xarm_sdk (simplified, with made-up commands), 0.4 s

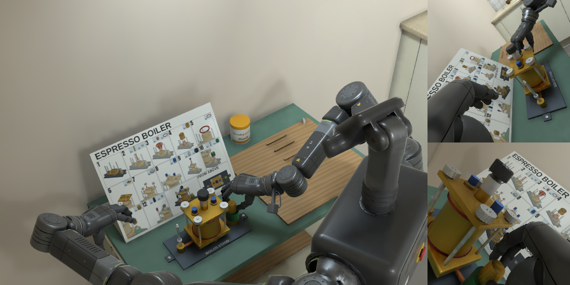R 454 -147 88, 39 10 -92, 89 22 40, 22, tips 14 27 124, 24 65 126, 6 64 125, -9 40 58, -21 41 52. L 596 193 209, -3 -28 -96, 10 95 -28, 96, tips 15 12 123, 21 -106 124, 4 -106 125, -13 -107 122, -28 -104 102. Base. Camera -147 727 1281, 45 -60 -66, -83 -56 -6
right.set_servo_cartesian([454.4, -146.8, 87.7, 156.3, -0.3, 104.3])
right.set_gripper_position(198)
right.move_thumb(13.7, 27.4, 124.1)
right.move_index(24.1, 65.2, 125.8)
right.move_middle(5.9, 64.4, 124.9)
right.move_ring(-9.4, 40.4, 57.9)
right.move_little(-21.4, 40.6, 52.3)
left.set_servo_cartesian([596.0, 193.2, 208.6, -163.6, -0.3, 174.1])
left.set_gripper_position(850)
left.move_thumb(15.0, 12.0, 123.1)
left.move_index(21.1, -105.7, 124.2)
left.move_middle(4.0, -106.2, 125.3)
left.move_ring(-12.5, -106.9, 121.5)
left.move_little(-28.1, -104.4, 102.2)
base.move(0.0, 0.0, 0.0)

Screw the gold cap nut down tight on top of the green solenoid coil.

right.set_servo_cartesian([455.0, -142.9, 87.4, 155.9, -0.1, 76.7])
right.set_gripper_position(67)
right.move_thumb(17.7, 43.6, 119.9)
right.move_index(22.5, 55.6, 123.4)
right.move_middle(5.9, 58.3, 122.6)
right.move_ring(-10.4, 41.3, 57.0)
right.move_little(-21.1, 40.7, 52.1)
left.set_servo_cartesian([596.6, 194.5, 207.9, -163.6, -0.3, 174.1])
